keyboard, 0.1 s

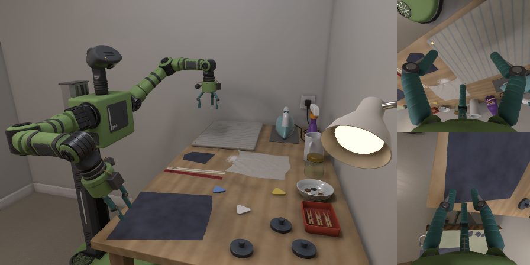R -233 428 660, 30 93 22, 75 -37 54, 34. L 52 304 1462, 0 100 0, 31 0 95, 102. Camera 495, -1 29 96, 100 3 0

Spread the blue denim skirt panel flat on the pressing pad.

-
